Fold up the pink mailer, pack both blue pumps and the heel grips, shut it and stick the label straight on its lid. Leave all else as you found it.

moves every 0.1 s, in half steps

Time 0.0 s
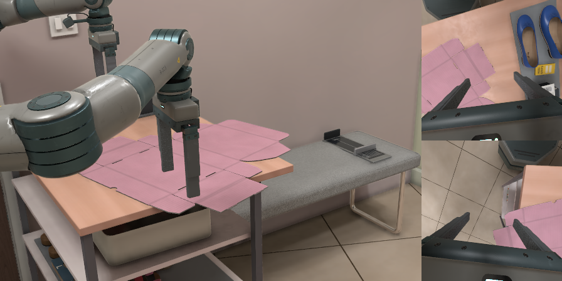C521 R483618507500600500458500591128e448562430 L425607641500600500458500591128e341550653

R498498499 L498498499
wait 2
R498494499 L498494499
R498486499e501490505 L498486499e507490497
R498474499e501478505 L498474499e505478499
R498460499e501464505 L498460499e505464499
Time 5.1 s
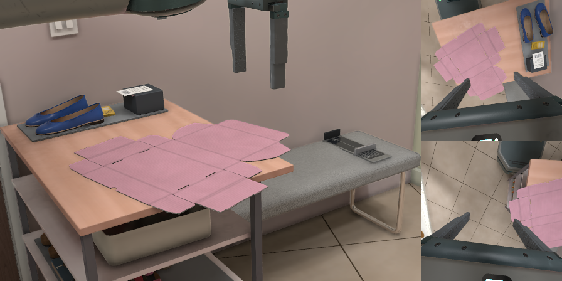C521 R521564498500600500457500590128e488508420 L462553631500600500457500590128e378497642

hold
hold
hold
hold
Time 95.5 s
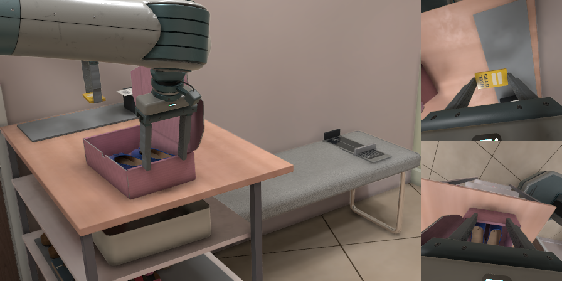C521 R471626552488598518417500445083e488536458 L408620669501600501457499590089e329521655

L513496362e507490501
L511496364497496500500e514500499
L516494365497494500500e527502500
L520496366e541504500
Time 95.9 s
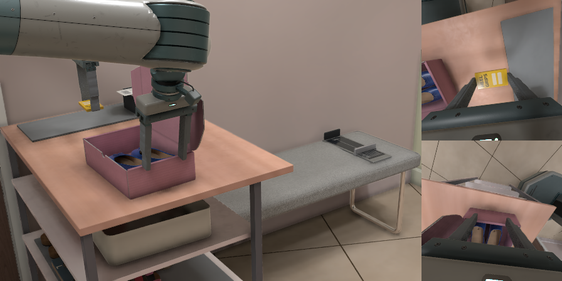C521 R471626552488598518417500445083e488536458 L410619646501600501454499589089e330520655

L537500371499494501500e562500500
L553500377
L569502384500494500500
L576504388
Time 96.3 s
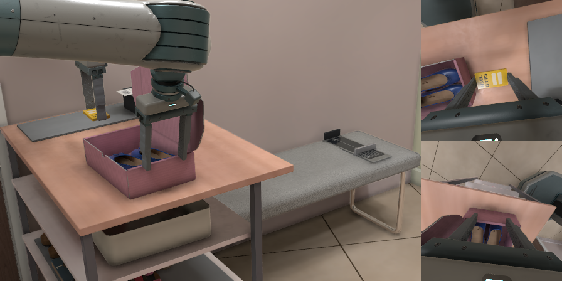C521 R471626552488598518417500445083e488536458 L419620626500600501452499588089e343521654

L579504393499494499500e617510480
L582504393e619510474
L582504393499494499500e625510465
L582504393e626510458
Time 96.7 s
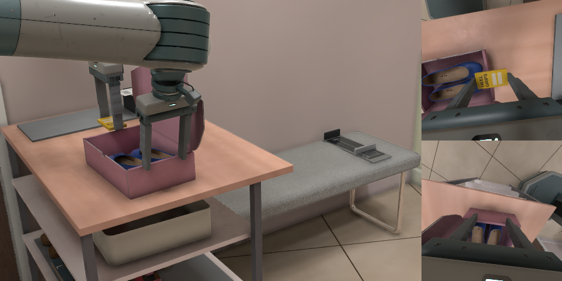C521 R471626552488598518417500445083e488536458 L433621608501600501449499586089e363522650

L582504393500494500500
L582504393
L576504399499496499500
L570504409499496499500
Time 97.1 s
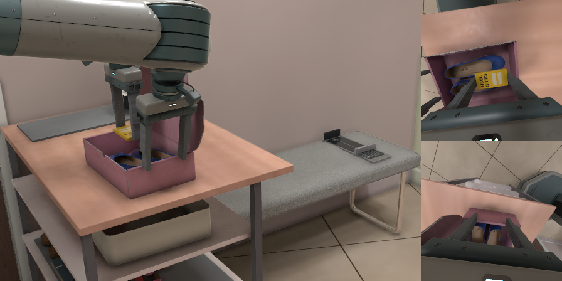C521 R471626552488598518417500445083e488536458 L447622590500600501447499585089e383525642

L554502430e575506454
L538502450e554504465
L519500474
hold
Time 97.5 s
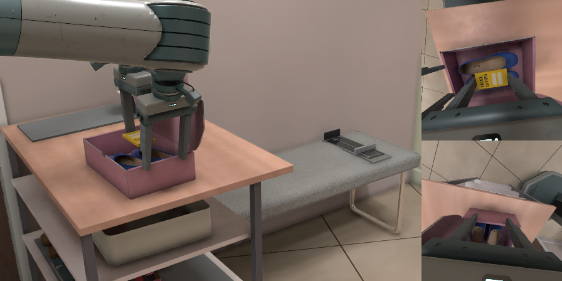C521 R471626552488598519417500445083e488536458 L453622582500600501446500584089e393525636

R498514496
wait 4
L500500500
hold
L500500500500498500500
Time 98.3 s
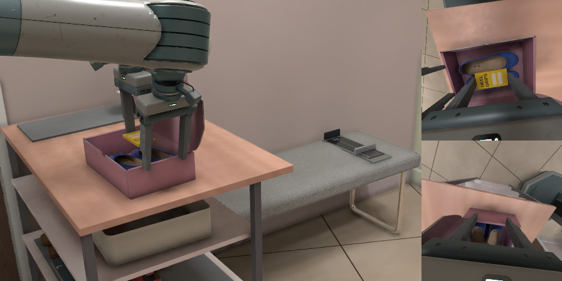C521 R471626552488598518417500445083e488536458 L453622582501600500446500584089e393526636

hold
hold
hold
L499508501499500499500
L497520503497500497500
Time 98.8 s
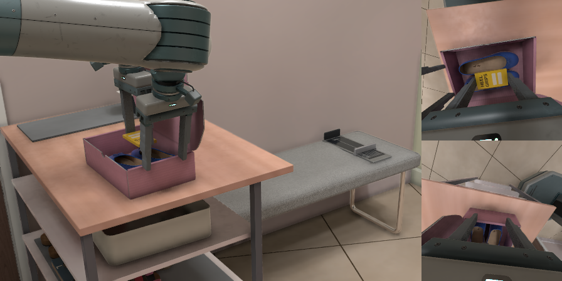C521 R471626552488598518417500445083e488536458 L453622583501600500445500584089e393526636

L495536506491500495500
L493548510487500493500
L493550510488500495500
L496544507493500496500
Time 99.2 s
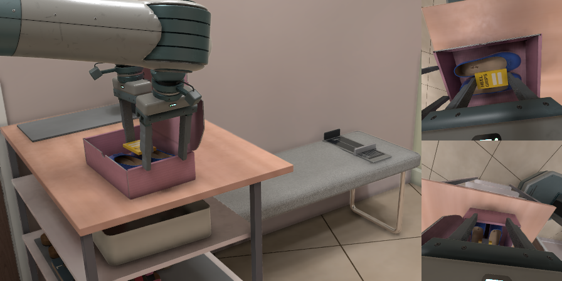C521 R471626552488598518417500445083e488536458 L452630584504600494445507583089e388531638

L499532501
L500522500
hold
L497510500500500500512
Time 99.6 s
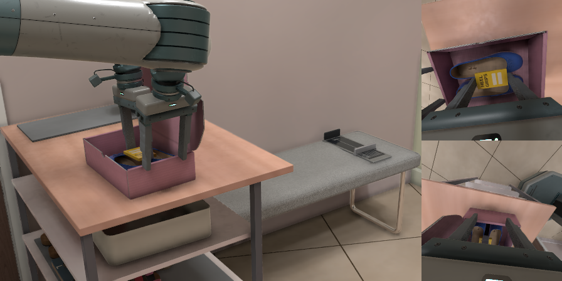C521 R471626552488598518417500445083e488536458 L452633584505600492446509583089e387534639

hold
hold
hold
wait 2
R498516496 L499504499
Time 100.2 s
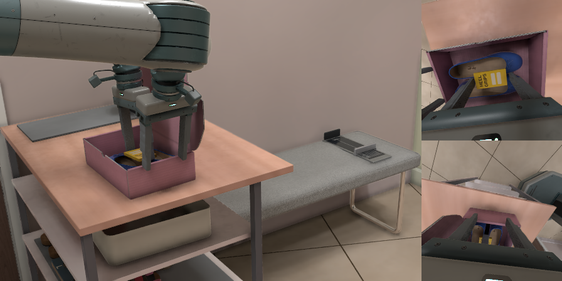C521 R471626552488598518417500445083e488536458 L452634585506599492446510583101e386534639

L499500499e511492494
Re495504509 L499492499e512486492
Re493502510 L497484497e511478494
Re492498512 L500472497e508472494
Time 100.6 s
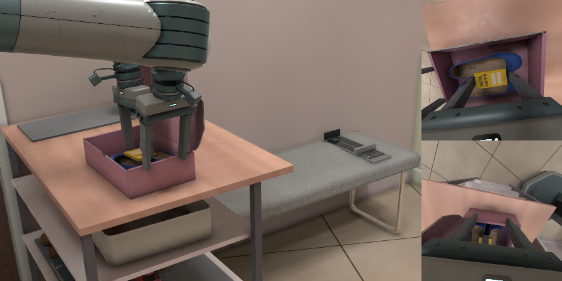C521 R471626552488598519417500445083e488535458 L452632584505600492446509583101e387532638

Re492496512 L499464499e506466497
Re491494513 L500458500e504460498
Re489492515 L499454499e504456498
Re486490515 L500448500e503452497
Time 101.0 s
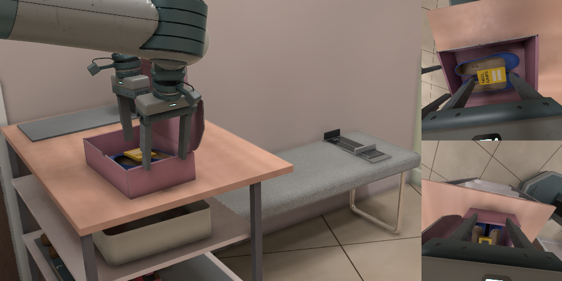C521 R471626552488598518417500445083e487533459 L452625584505600493446509583101e387526638

Re486488515 L500446500e503448497
Re485488516 L500446500e503448497
Re485488516 L499446499e503448497
Re485490516 L500448497e503450497
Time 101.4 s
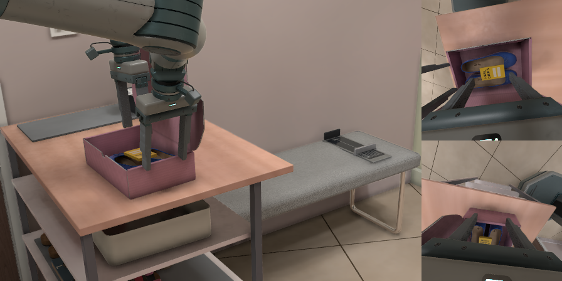C521 R471626552488598518417500445083e485529460 L452616584505600493446509583101e387516638

Re485490516 L500450497e503452497
Re484492515 L501454499e503456497
Re486494515 L500458500e503460497
Re486496515 L500464500e501466499
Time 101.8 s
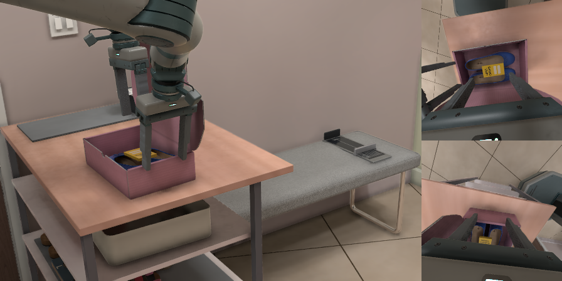C521 R471626552488598518417500445083e483526462 L452608584505600493446509583101e388508638

Re488498513 L499470499e501474499
R500514494 L500476500e501482499
L499486499e501490499
Le506494497
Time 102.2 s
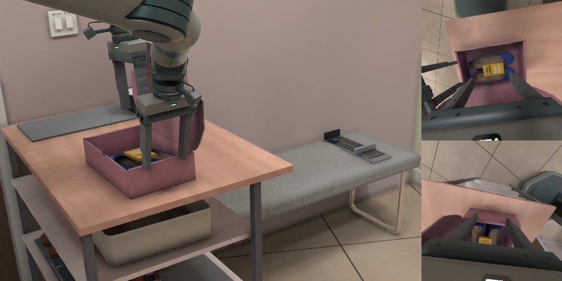C521 R471626552488598519417500445083e482524462 L452605584505600493446509583101e387504638

hold
hold
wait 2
L500494497503504500500
L497490494507508498500
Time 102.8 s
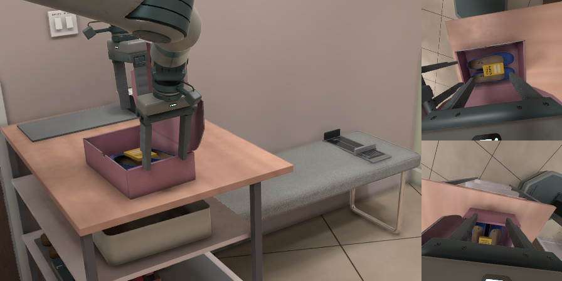C521 R471626552488597519417500445083e482524462 L452604584505600493446509584101e388504638

L495480490511518497500
L492472485517526496496
L492464482521536495500
L495458482520540496487
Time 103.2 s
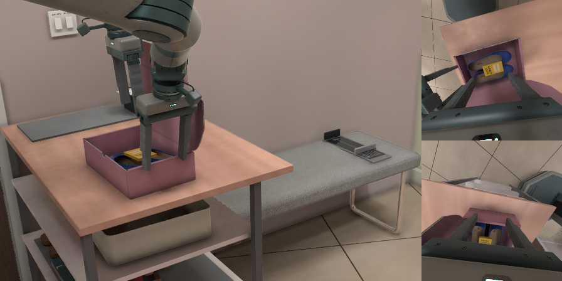C521 R471626552488598519417500445083e482524462 L451601582507600501458502591097e390500637

L500452489515544498500
L503448497510546501486
L506444503506548503500
L507442504503548503486
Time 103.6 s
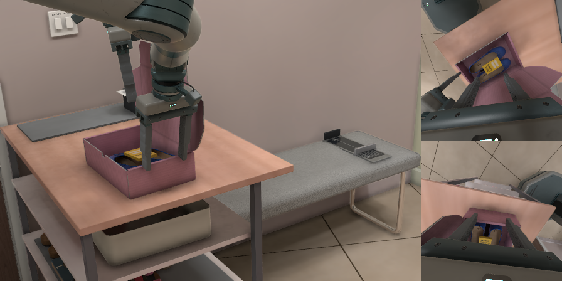C521 R471626552488597519417500445083e482524462 L451592581509599506483496599070e393494636

L509442505502548504500e500454503
L507442504502548504487e501454499
L507442504504548504500e500452500
L509442505504548504490
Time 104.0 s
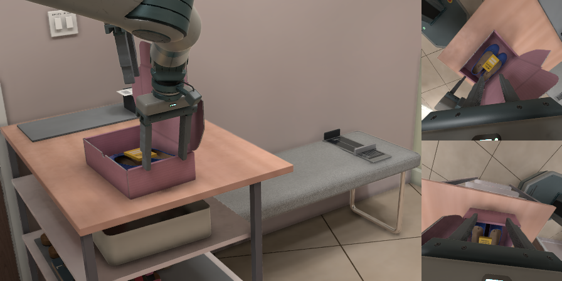C521 R471626552488598519417500445083e482524462 L452582582508600505512494599043e392486637

L510444507504548504500
L512444508502548504500
L516446509502548504500
L520448513502548504500
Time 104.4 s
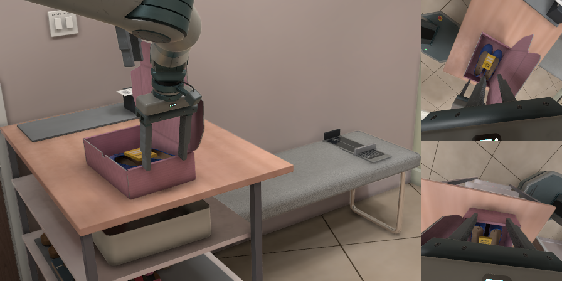C521 R471626552488597519417500445083e482524462 L454573584507600504540493592033e391480637

L525450515502548504500
L526452516500546506500
L529456519500546506500
L536462523499546507500e514482488
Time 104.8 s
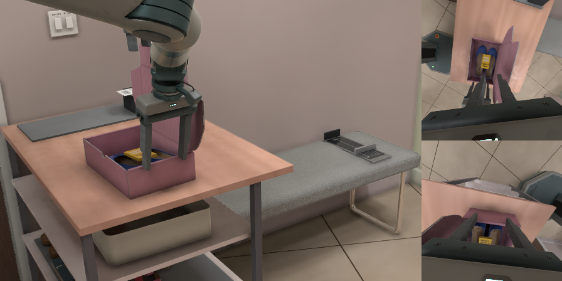C521 R471626552488598519417500445083e482524462 L459565587505600503564494577033e391476636

L548478531498546509500
L557494536496542510500
L551504533495532509500
L538506524496522507500
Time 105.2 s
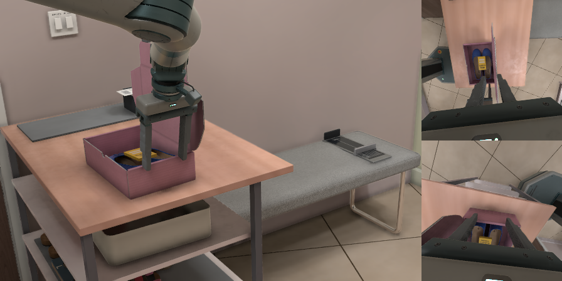C521 R471626552488598519417500445083e482524462 L467562592500600500581500559033e395476633

L519504512
hold
hold
L500498500
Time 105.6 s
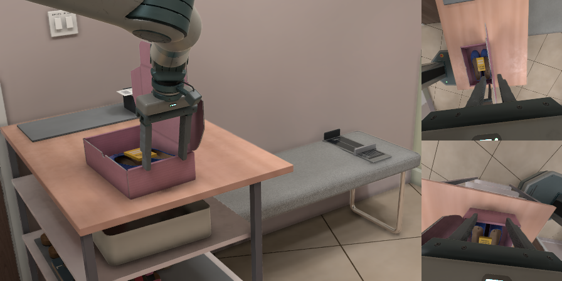C521 R471626552488597519417500445083e482524462 L470563594498600499583502555033e397477632

hold
hold
R498516496 L501508499
R498518496 L500518497500500497494
R498520496 L499538499
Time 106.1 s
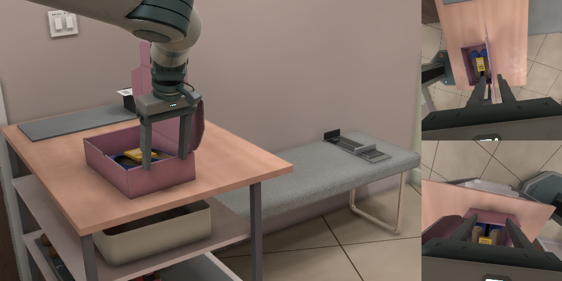C521 R471626552488597519417500445083e482524462 L470564594499600499583502555027e397478632

R498522496 L499556499500502497495
L497568500e508536497
R498524496 L499568499e511532494
L499556499e512528492
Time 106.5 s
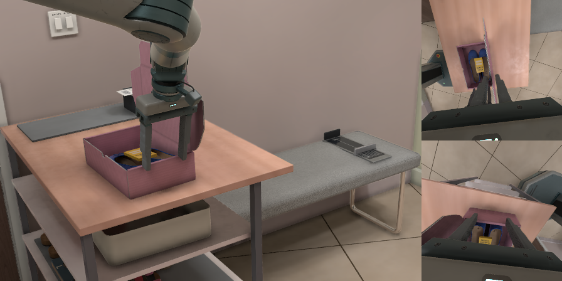C521 R471626552488597519417500445083e482524462 L469574594499600499584501554022e398483632

R500524494 L501540499
L501522499
L500510500500500500497
hold
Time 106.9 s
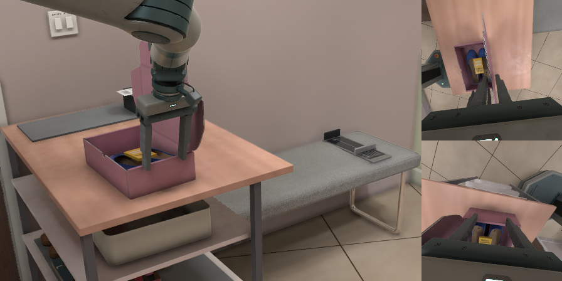C521 R471626552487597519417500445083e482524462 L470580593500600499584501554019e398486632

hold
L500498500500500500481
hold
hold
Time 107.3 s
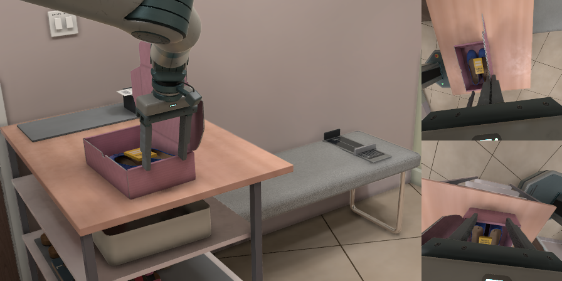C521 R471626552487597519417500445083e482524462 L469580593499600499584501555002e398486632

hold
L500500500503500497500
L499500499505500494500
L496500496508500488500
L490502493513500480500
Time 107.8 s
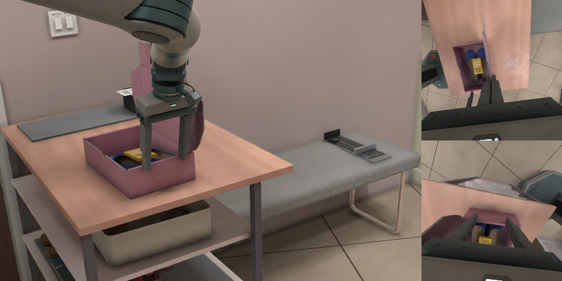C521 R471626552487597519417500445083e482524462 L469580593504600502584496555002e398485633

L487502491520500472500
L483502489523500466500
L483504489525500464500
L484504491525500464500
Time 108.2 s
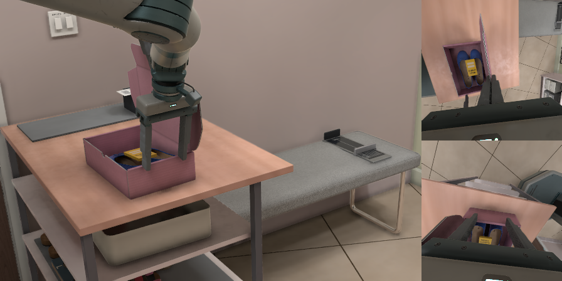C521 R471626552487597519417500445083e482524462 L466580591523596514580473553002e393484636

L488504492527500462500
Re492514512 L493504496527500462500e504520498
L496504499528500461500
L500504500528500461500
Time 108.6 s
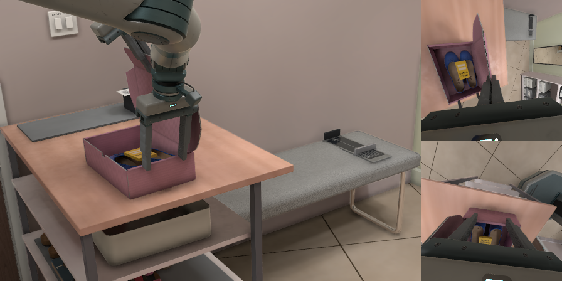C521 R471626552487597519417500444083e482525462 L464580590544586528572448547002e393487636

L500504500527500462500
L500504500527500462500
L500504500527500462500
L500504500527500462500e524564474
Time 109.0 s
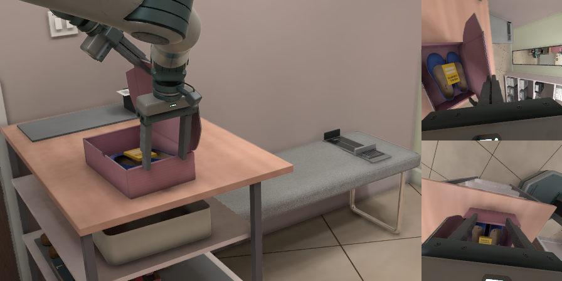C521 R471626552487597519417500444083e482525462 L464581590561569539557427538002e395496635

L500504500527498462500
L501504501527498462500
L501506501527498462500
L503506500527498462500e509590470
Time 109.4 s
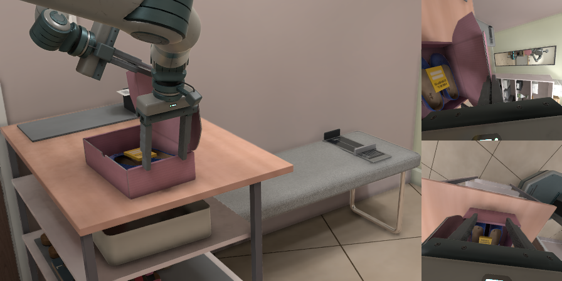C521 R471626552487597519417500444083e482525462 L464581590575547548539411526002e398507630

L501506499527498462500e496598475
L500506500525498461500e485604475
L500504500525498461500e481600474
L500504500525498461500e479596473
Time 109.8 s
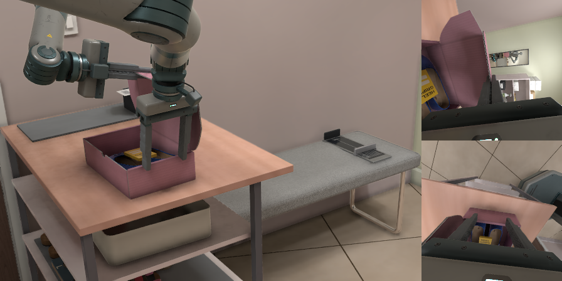C521 R471626552487597519417500444083e482525462 L464582590583521552517402512002e396523627

L500504500525498461500e476590473
L500504500525498461500e475588469
L500504500524498462500e473582470
L500504500523496464500e472576469
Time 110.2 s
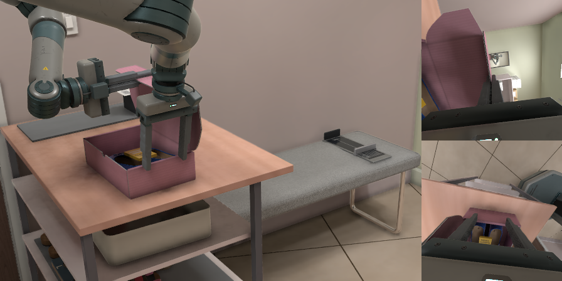C521 R471626552487597519417500445083e482525462 L464583590584494553495400497002e392538622

L500502500519496471500e473564473
L500502500515496478500
L500500500508496486500e485534486
hold
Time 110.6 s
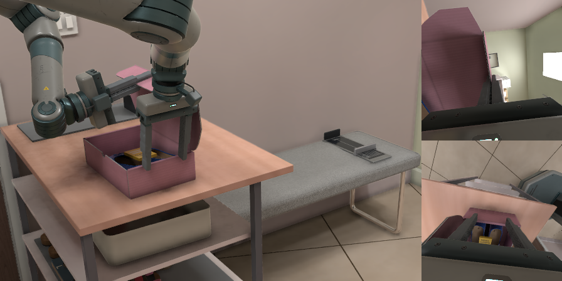C521 R471626552487597519417500445083e482525462 L463583589583480552483402489002e388546619

hold
hold
hold
L501498501499496501510e496504499
L501498501495496506514e486504506
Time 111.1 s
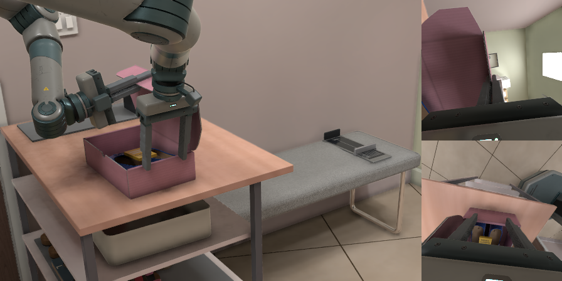C521 R471626552487597519417500445083e482525462 L464583590583480553484402489016e387547619

L501498501489496515500e474504517
L501500501484498523512e463500526
L502498504479500532500e455494534
L500496508477500536508e452486540
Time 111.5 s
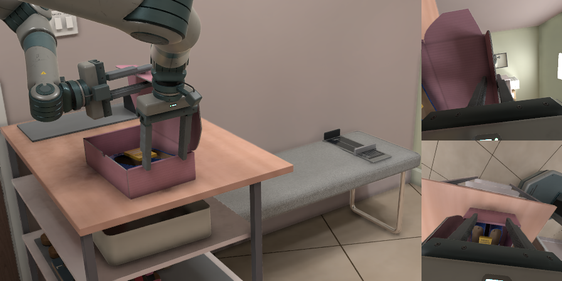C521 R471626552487597519417500445083e482525462 L464583590584498555498400499037e381547623

L496496513476500538500
L494496519475500539508
L492494520473500538500
L491494522473500538508
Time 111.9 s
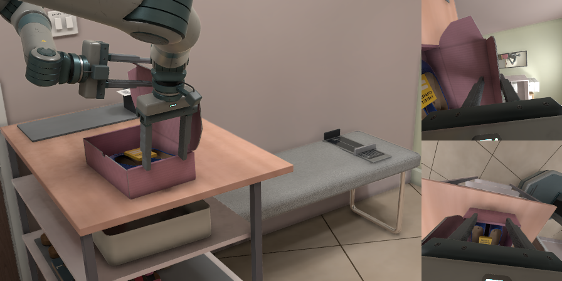C521 R471626552487597519417500445083e482525462 L463582593581525553521403514053e376542630

L490494520473502538500
R498522493 L490494520475502539505
R497514492 L483494528475502539500e481428545
R495500493 L476494538475500539503
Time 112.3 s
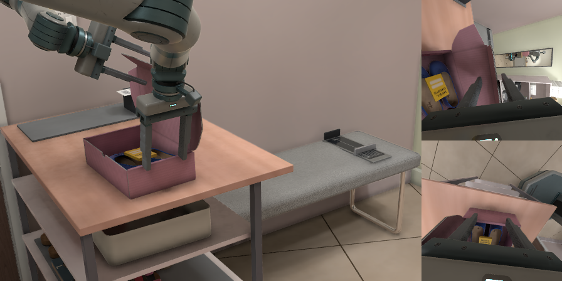C521 R471626552488597519417500445083e482525462 L461581598573550547542413527060e372532637

R493470493497502497500 L463494553475500539500
R490438493498504496500 L453492560475500539503
R498400496505504491500e523440481 L445492566475500539500
R510382495511504488500e527426468 L443490565475500539500
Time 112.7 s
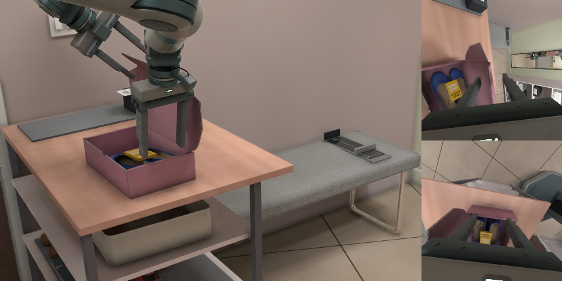C521 R470615551491598520416503446084e484520460 L453581608558572538560430539063e363518646

R524376495515504487500e526424456 L446494565473500538500
R529378495516506488480e522432455 L453496560472502537493
R534382496514504494500e518438457 L467504551467502533500
R538388497510502498464e514440467 L480508539463504528491
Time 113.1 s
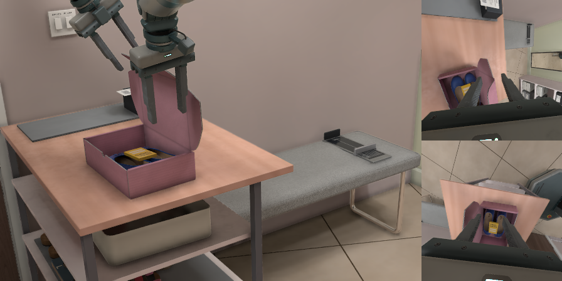C521 R475595551498596528415513449049e489507452 L446580619542588524573452548047e351506652

R541404503505498507500 L491512530460506523500
R547424508499496513496 L496512528458506522492
R557458520496494516500 L497514527460506520500
R565488530495494514500 L497512524460506520493
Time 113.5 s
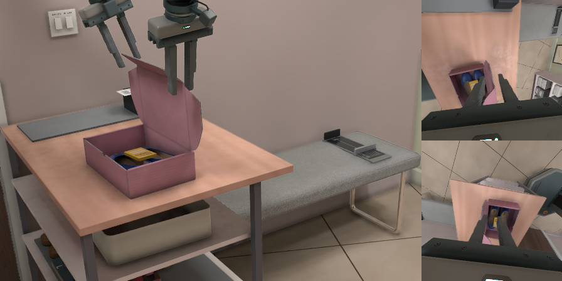C521 R484583553491596528415507447030e490500450 L445583624530595500580474554032e347502653

R555508529496496510500 L498510523461506519500
R539512522497498506500 L498508520465506517497
R520506510 L498504514472506512500
L496502507481504509500
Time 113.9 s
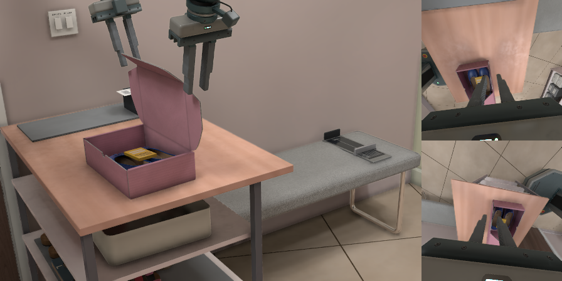C521 R491585557486596526416503446030e489502456 L445585628521596480583493555029e348503653

hold
hold
hold
hold
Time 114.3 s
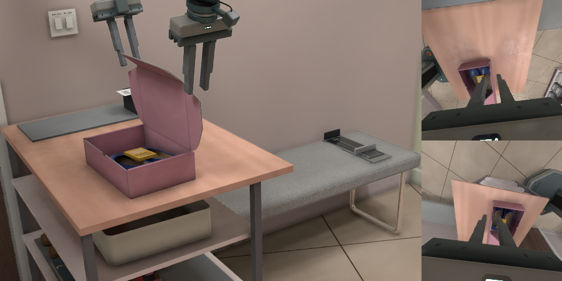C521 R491585557487596526416503446030e489502456 L445585628519595477584496555029e349503653

R499508501499498501497 L501506496499500501497
R499518504497498503492 L504518493499500504500
R498534509496498504500 L507534487497500506496
R496546510 L508548486497500506493e536520490
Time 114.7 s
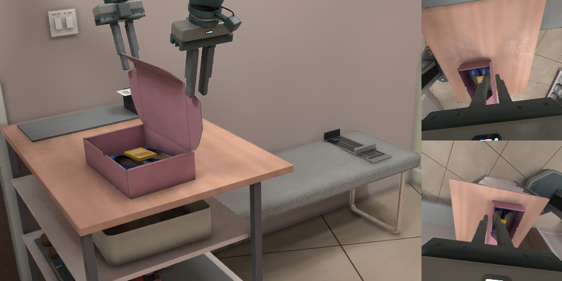C521 R491589558485596525416501445022e488504459 L446589627517596476584499555019e351505652

R496546510 L508546486e534520490
R495536506 L507534487e527516492
R494520503 L502518491e515510495
R497506500500500500497
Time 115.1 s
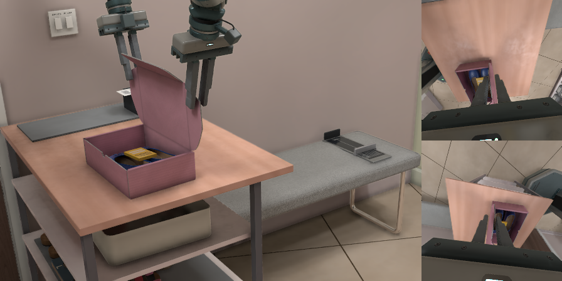C521 R490595560484596524416500445022e487508462 L447595626516596475584500555019e354507651

hold
R500498497
hold
R498498496501500501481 L500498497501500501480
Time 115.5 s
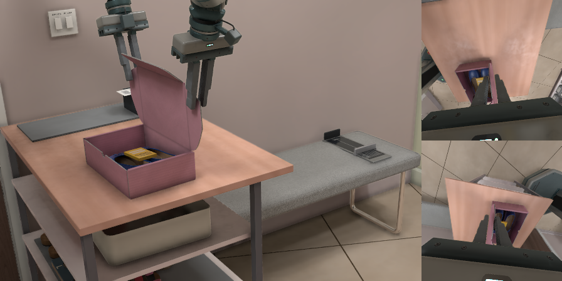C521 R490595560484596524417500445005e486509462 L447595626516596475584500555019e354507651

hold
hold
hold
hold
R497498497501504499500 L497498497500496500500
